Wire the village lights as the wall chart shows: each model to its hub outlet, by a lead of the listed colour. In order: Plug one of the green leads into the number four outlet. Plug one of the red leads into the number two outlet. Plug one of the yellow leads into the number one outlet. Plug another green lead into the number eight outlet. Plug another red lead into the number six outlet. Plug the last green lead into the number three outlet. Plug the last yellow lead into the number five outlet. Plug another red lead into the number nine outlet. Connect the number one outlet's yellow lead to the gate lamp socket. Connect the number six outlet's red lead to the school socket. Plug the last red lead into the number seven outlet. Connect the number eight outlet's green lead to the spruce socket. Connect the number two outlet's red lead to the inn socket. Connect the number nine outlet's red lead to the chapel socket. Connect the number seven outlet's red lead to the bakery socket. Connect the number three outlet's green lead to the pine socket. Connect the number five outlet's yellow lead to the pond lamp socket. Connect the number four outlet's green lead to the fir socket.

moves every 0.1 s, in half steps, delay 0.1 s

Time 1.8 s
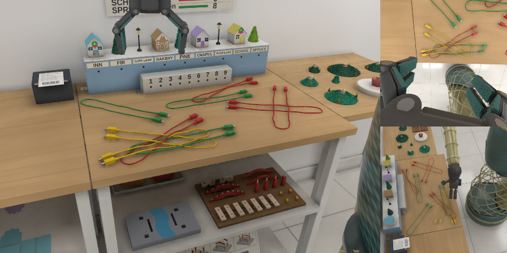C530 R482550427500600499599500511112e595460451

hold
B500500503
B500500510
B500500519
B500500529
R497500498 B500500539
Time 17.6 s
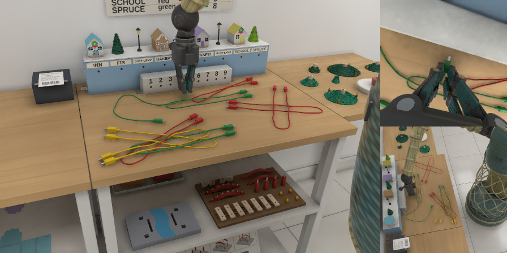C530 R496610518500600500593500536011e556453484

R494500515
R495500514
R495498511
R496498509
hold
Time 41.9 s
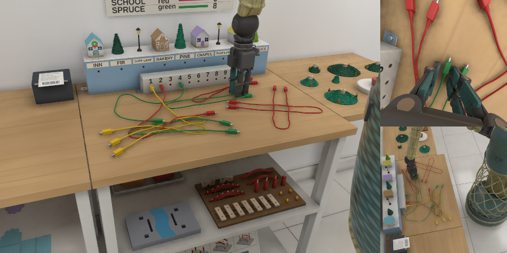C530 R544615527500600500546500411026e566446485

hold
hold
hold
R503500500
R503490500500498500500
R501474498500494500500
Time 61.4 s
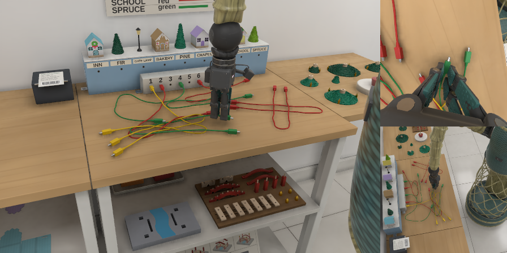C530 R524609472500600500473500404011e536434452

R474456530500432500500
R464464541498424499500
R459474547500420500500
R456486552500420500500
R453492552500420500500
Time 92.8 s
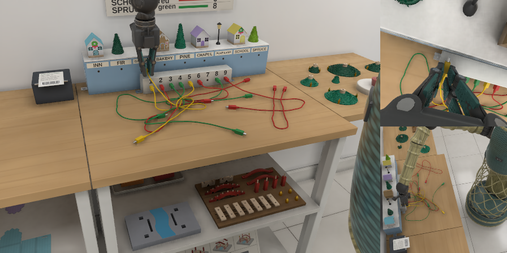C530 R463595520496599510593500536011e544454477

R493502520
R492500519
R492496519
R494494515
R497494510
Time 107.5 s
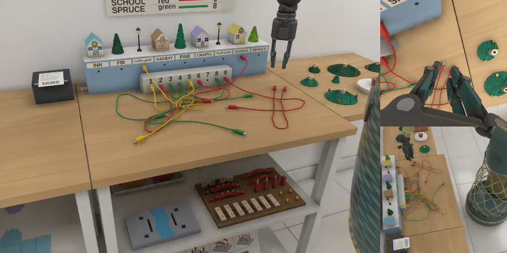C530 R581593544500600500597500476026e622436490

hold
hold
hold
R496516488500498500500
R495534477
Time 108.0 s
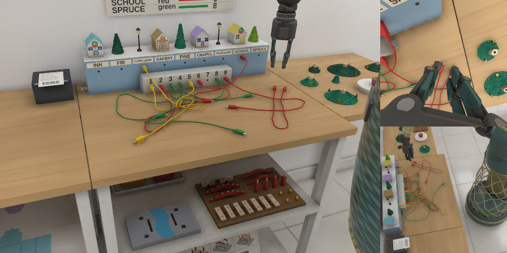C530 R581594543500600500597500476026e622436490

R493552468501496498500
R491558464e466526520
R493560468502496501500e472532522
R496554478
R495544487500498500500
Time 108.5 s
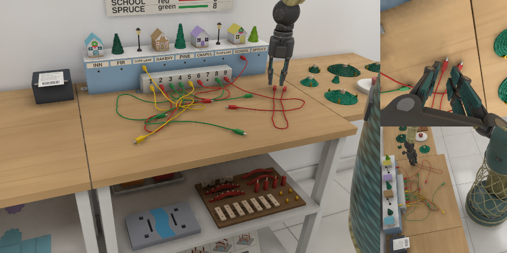C530 R579609536500600500598500479026e613442495

R495532494
R500516497
hold
R500498497
hold
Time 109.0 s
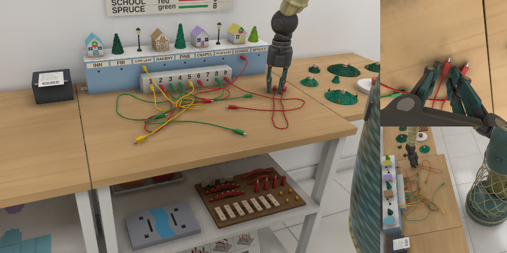C530 R579615535500600500598500480026e609446497

hold
hold
R502500501
R502500501
R504500501
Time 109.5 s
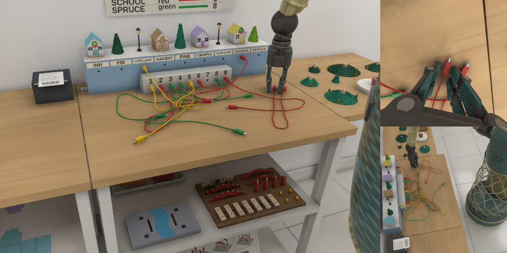C530 R578615535500600500598500480026e609447497

R503500500
hold
hold
R501500498500500500474
hold
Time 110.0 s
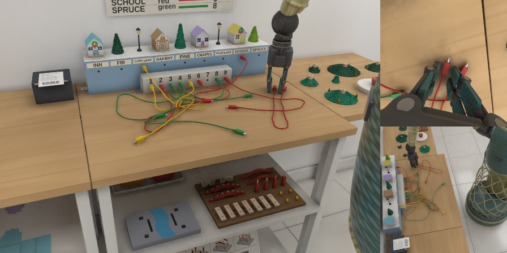C530 R579615535500600500598500480026e609447497

R498500499
hold
R498484499
R498462499500496500500
R495436497500490500500
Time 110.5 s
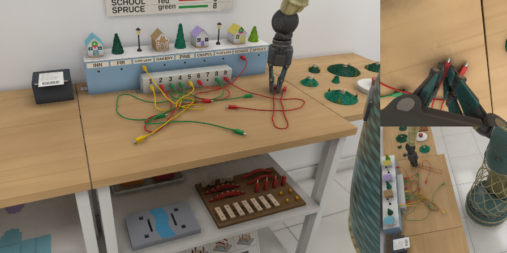C530 R579613535500600500598500480011e610446497

R487416494500484500500e537448465
R464416489500480500500
R438434483500476500500
R417458478498476499500
R407482475498478499500
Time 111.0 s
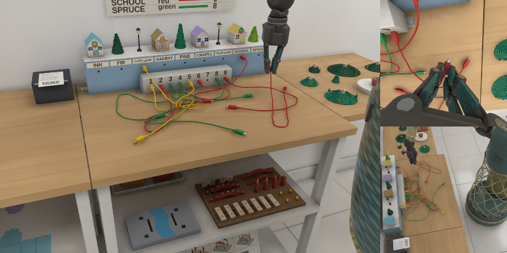C530 R569594532500600501600500498011e614434489

R403494475500478500500e450506501
R402498472499476502500e450510504
R401500474500476503500e446512503
R400502475502476501500e444516502
R402516482500476500500e444528509
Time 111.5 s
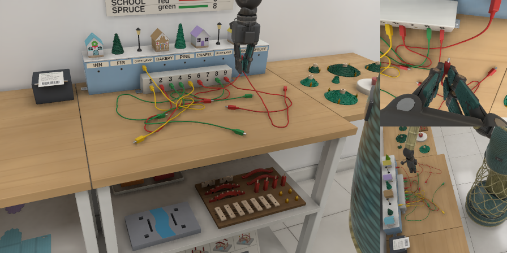C530 R542593525501600500598499519011e599434488

R412534496499478502500
R431552510499480502500
R458560521500486503500
R478554524500492503500
R489540519
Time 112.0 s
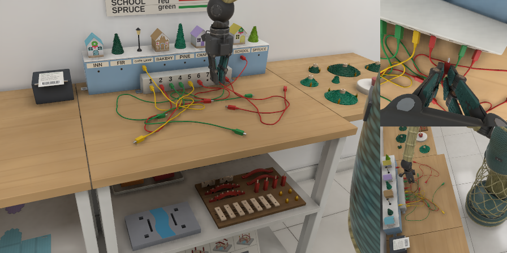C530 R524605526501600500593499536011e585446493

R496524512
R499510504
hold
hold
R503498500
R500500503
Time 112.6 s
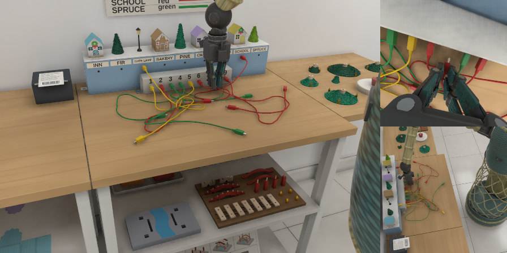C530 R523610528500600500593500537011e582452495

R493504507
R489504509
R490502510
R492500514
R493498517
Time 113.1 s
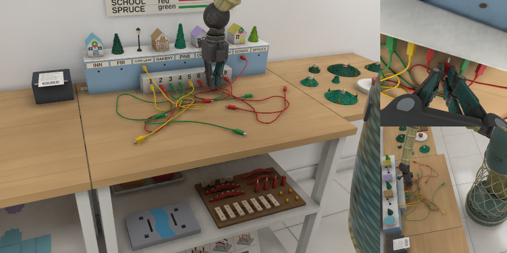C530 R521610530500600500593500537011e582454496

R492498519
R489498519e504512508
R491500523e503512507
R496500517e500504503
R500500507
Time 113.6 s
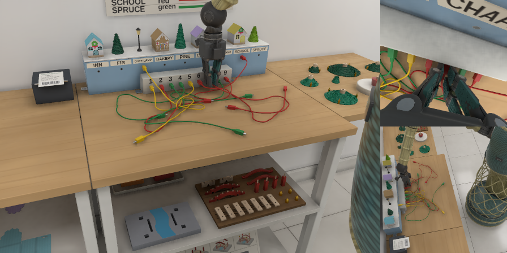C530 R519610534501600499593500537011e583457498

R503500500
R504500498
hold
R502500497
hold
hold
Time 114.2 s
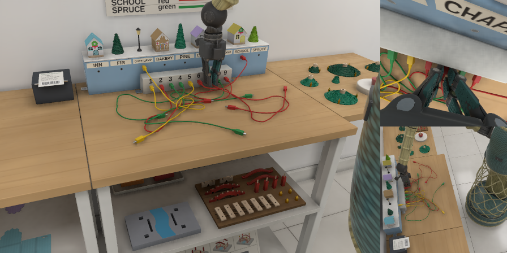C530 R519610534500600500593500537011e583456498

R504500498500500500515
R502500497
hold
hold
R503486492
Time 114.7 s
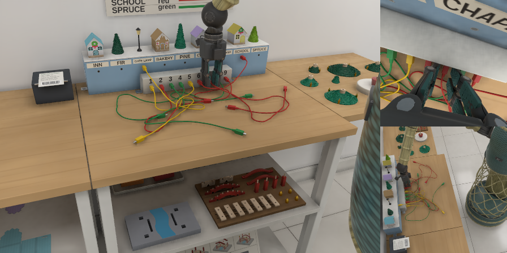C530 R520610534500600500593500537026e583456498

R508462481
R515448476500508500500
R517450476501524498500
R526458477501544498500e503450468
R539462476500562500500
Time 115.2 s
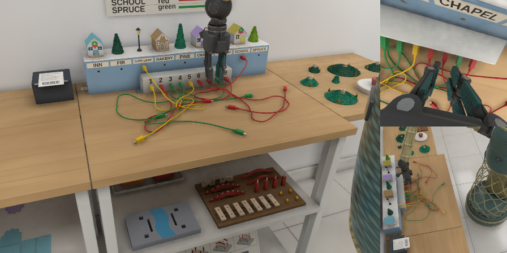C530 R523601530500600500596500529026e585447493

R556466476500576500500
R567474479498584499500
R574486482498588499500
R578494484500588497500e494466471
R575496487501586498500
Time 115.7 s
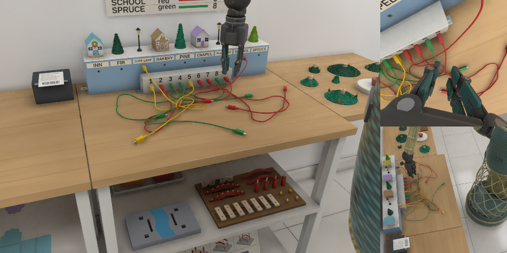C530 R538594525499600500591501460026e585433483

R571498487501582498500
R564498486500572500500
R550498489498558499500
R533498494498538499500
R514500498
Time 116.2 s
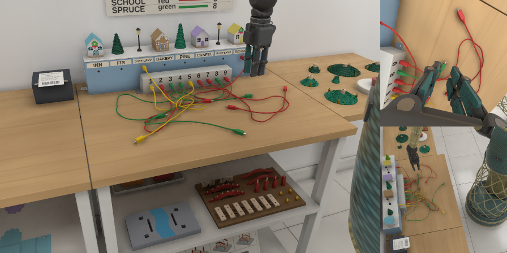C530 R556593522499600500543500410026e584427478

R504500498501502498500
hold
hold
hold
R498500499
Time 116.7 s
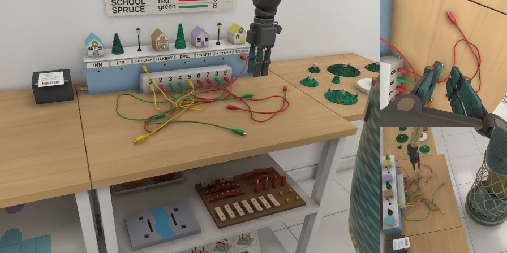C530 R558593522500600500537500407026e583426477

R497500498
hold
hold
hold
R488516496
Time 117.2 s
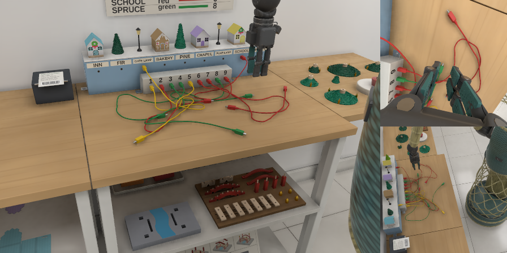C530 R558594521500600500537500407026e583426477

R476534493500502500500
R465550490e465538522
R463558491500502500500
R471558492500502500500
R479554492
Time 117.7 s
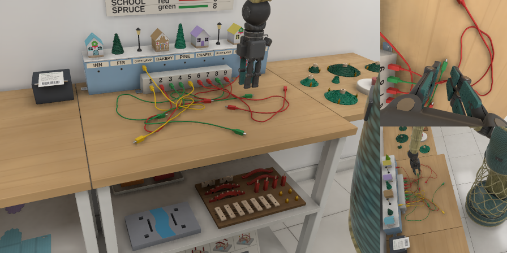C530 R550605519500600500535500406026e575434481

R486542495
R492532497
R497516498
hold
hold
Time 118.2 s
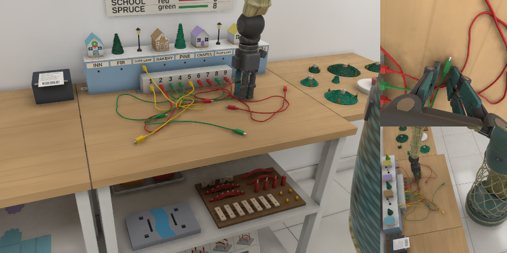C530 R548614519500600500535500406026e569442484

hold
R501502498500500500474
hold
hold
hold
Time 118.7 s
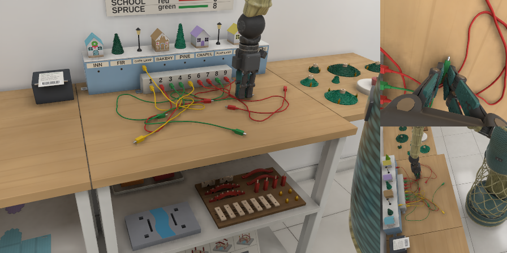C530 R548614518500600500535500406011e570443485

R500498500
R502480501500496500500
R502458501500488500500
R501434498500466500500
R505420503500446500500
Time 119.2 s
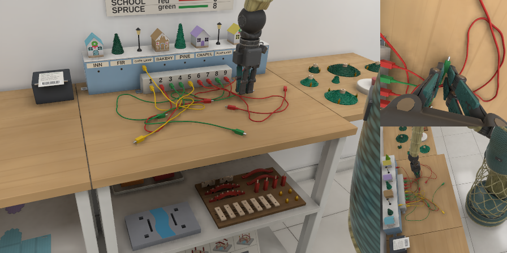C530 R548608519500600500542500409011e572439483

R521416522500430500500e590450491
R537424544500420500500e617464507
R556452567498416499500e630494528
R568480580498416499500
R572496585500416500500
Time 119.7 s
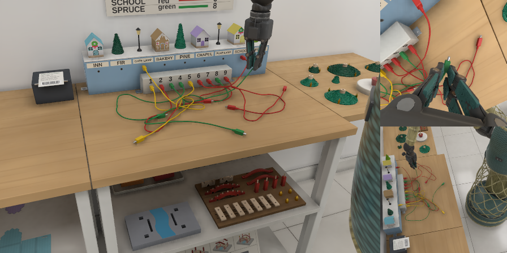C530 R558590530500600500591500458011e597429483

R570500584500416500500
R562504581500422500500e614558540
R551508576500432500500e598562535
R533512568503450500500e564556528
R517516556503470500500e530546524
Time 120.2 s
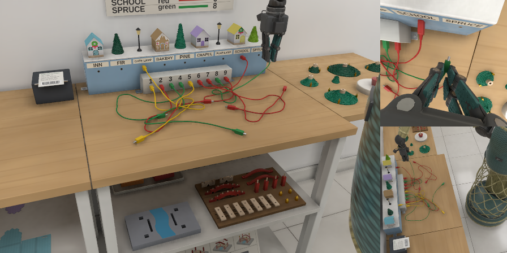C530 R574591552500600499596501527011e630443494

R502516546501486498500
R494512533
R494504515
hold
R497494493502500501500
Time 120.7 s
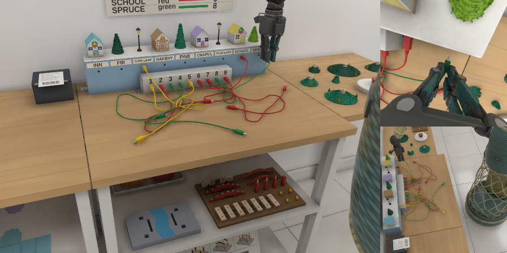C530 R575595563500600499593500536011e633451499

R493494493
R492496494
R489498505
R487498515
R488500521
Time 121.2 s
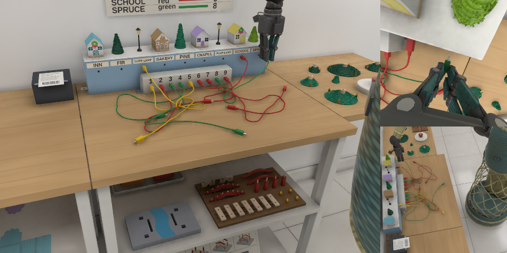C530 R573594563500600500593500536011e632449498

R492502519
R494504523
R494504523
R493502520
hold
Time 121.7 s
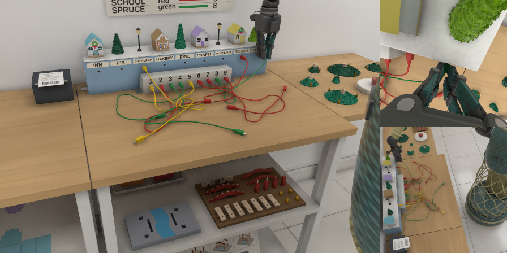C530 R572594567501600499593500536011e631455501

R499502509503498502500
R500502503e511500498
R501502496
hold
R502500497
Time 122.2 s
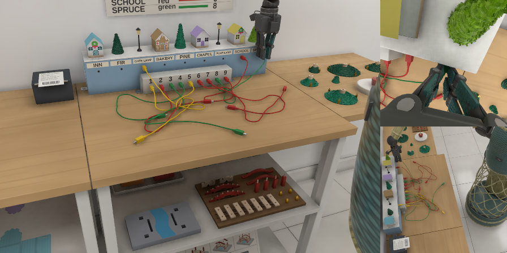C530 R571594568500600500593500536011e632455501

hold
R502500497498500499515
hold
hold
hold
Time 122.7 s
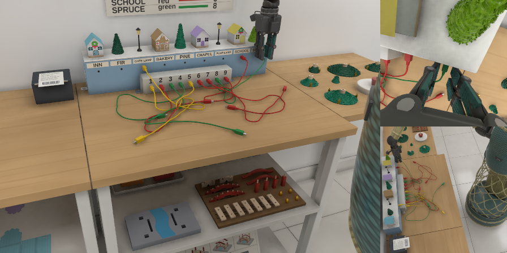C530 R572594568500600500593500537026e632455501

R499496494
R499484477
R494470457502502501500
R474466433502512501500
R452472419501522498500e459452478
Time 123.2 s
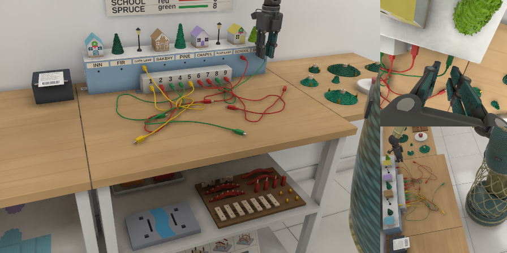C530 R571591562499600500594501535026e632450499

R432484417500530497500
R420496419500534497500
R418502422500536500500
R417502424500534500500e424492490
R419504428500534500500e427496489
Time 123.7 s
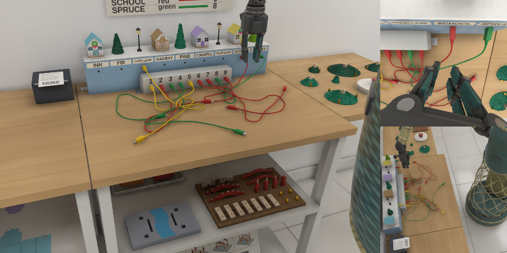C530 R552589541500600500600500506026e611436491

R418506432499536502500e422498486
R419508435499536502500e416496480
R422512440499534502500e414494473
R427512441499534502500e413492467
R423508435499536502500e415492461
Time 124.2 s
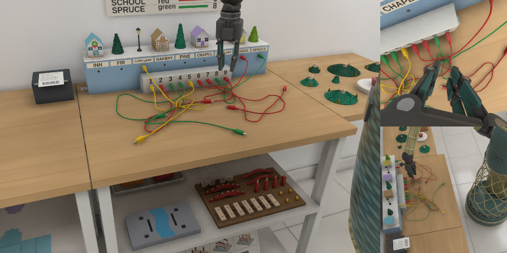C530 R530591522500600500596500474026e586432483

R419502428500536500500e412492455
R417500424500534500500e411494449
R417500426502534501500e415496447
R420506433502536501500
R422506434499536502500
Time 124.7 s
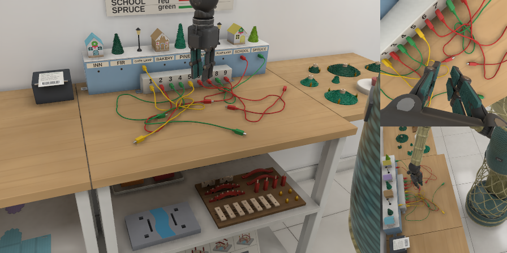C530 R508592502500600501582500443026e561430469

R421504432499534502500
R423502433500532500500
R428504436500532500500
R436504445500526500500e450508452
R451502458500520500500e465506463
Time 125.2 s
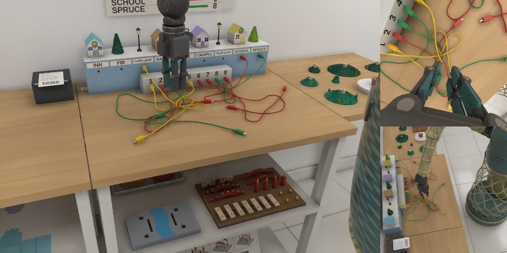C530 R487594484501600500561500421026e540431452

R475500477500512503500
R491500491500504503500
hold
hold
hold
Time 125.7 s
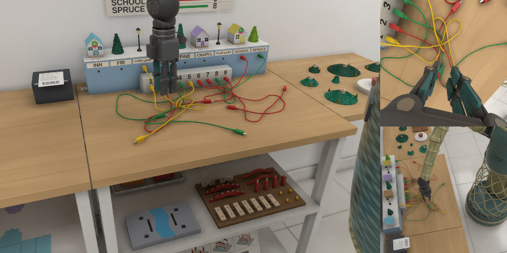C530 R483594480500600500555500416026e535432447

hold
R503498500
R503498502
R503498502
hold
hold
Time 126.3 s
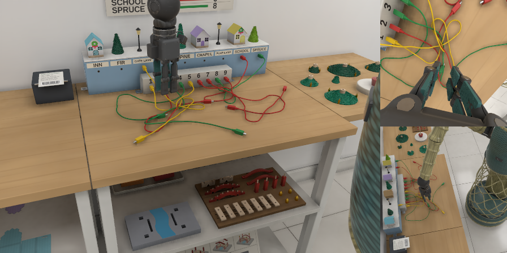C530 R483594480500600500555500416026e535432447

hold
R497500498500480500500
R495500497500460500500
R493500495498442499500
R492500494498428499500
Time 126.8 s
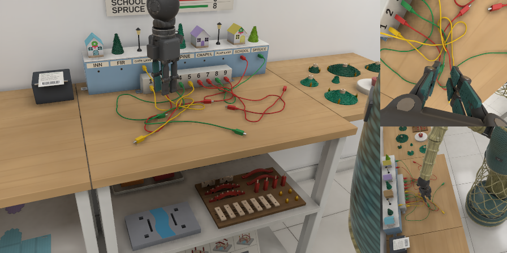C530 R482594480500600500570500429026e536432449

R490500493500420500500e527508541
R490500493499416502500
R490498493499416502500
R489500495500416500500
R487500494500416500500
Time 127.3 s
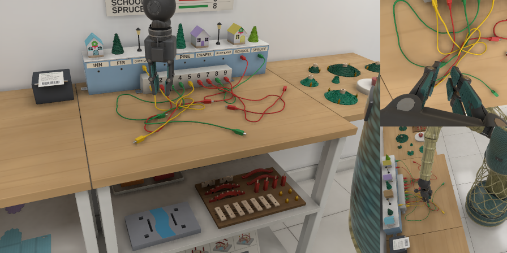C530 R480594478500600500600500498026e543435460

R490500493498416499500e531522549
R492500494498416499500e534524552
R492500494499416502500e531526546
R490500493499418502500e529526543
R491500491500418500500e527528541
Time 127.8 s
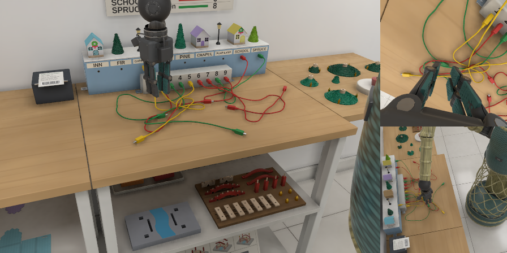C530 R477594477500600500571500570026e551440471

R491500491498416499500
R490500493498416499500
R491500496500416500500
R489500495499418502500e523532536
R490500493497420500500e523536536
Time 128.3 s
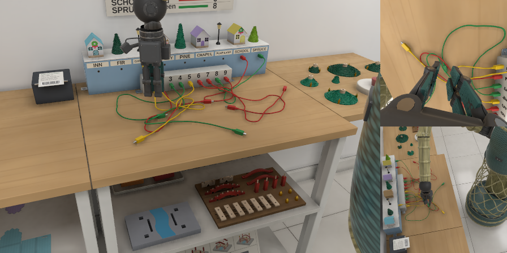C530 R475594475500600500500500600026e557448481

R492500494500424500500e516532529
R492500494500438500500
R495500494500454500500
R498498496500474500500
R500498497
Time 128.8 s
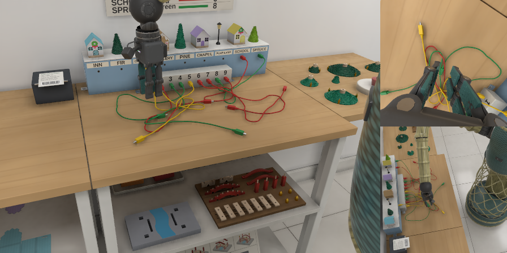C530 R473594474500600500446500584026e561455488

hold
hold
hold
R509500504500520500500
R519500511500540500500
R527498517500558500500e512478494
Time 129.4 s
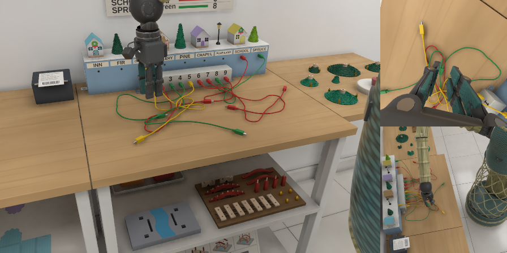C530 R473594474500600500449500586026e561455488

R532498520500570500500e513474492
R537500524502578501500e510470485
R537500524502580501500
R538498522500582500500
R538496522501582498500
